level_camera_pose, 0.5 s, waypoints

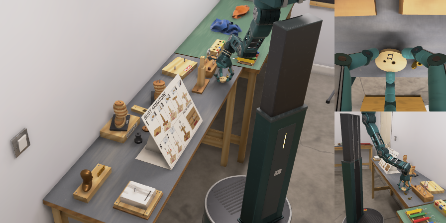R 345 1381 2267, 0 100 0, 80 0 60, 47, tips 0 -32 152, 28 16 151, -28 16 152. Base. Camera 1409, 0 58 81, 100 0 0
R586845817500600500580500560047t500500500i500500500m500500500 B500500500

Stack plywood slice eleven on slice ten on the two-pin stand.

R586838817500600502579499561032t500508497i489494496m512493496
